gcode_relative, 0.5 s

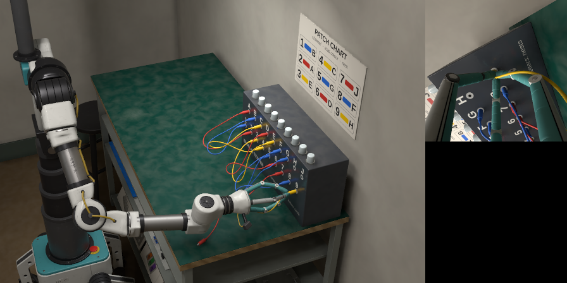R 694 -536 114, 99 2 -12, -8 83 -55, 0, tips 0 -6 199, 4 2 200, -8 5 199. Base. Camera -79 -1931 1489, 28 76 -59, 94 -35 0

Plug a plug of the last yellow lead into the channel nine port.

G91 G1 X0.0 Y0.0 Z0.0 A0.0 B0.0 C0.0 S0.0
M100 (thumb) 0.0 -21.4 5.9
M100 (index) 23.3 13.4 8.9
M100 (middle) -21.5 11.9 8.5
